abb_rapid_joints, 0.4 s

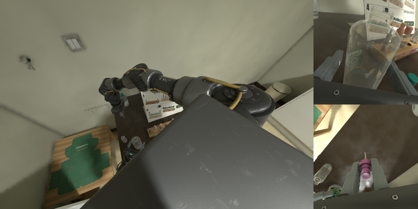R joints 72 6 -107 47 -65 -1 -81, 599 -148 152, 0 0 -100, 56 -83 0, 21. L joints 13 9 -81 63 15 16 -157, 365 -109 64, 46 -86 -22, -88 -48 0, 83. Torso joints 928. Base. Head -44 54. Camera 102 -51 864, 42 -41 -81, -70 -72 0
T_ROB_R: MoveAbsJ [72.1,6.0,-106.6,46.9,-64.7,-0.9,-80.9], vmax, fine, tool0;
T_ROB_R: g_MoveTo 21.5;
T_ROB_L: MoveAbsJ [13.3,9.4,-80.9,63.1,15.3,15.9,-156.7], vmax, fine, tool0;
T_ROB_L: g_MoveTo 83.1;
Set_torso [928.2];
Set_base [0.0,0.0,0.0];
Set_head [-44.1,54.4];

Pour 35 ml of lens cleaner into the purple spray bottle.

T_ROB_R: MoveAbsJ [74.0,7.4,-109.5,59.5,-63.9,-3.2,-90.4], vmax, fine, tool0;
T_ROB_R: g_MoveTo 12.4;
T_ROB_L: MoveAbsJ [12.8,11.2,-81.1,65.4,15.6,15.5,-156.9], vmax, fine, tool0;
Set_base [-0.1,0.0,0.0];
Set_head [-44.0,54.4];
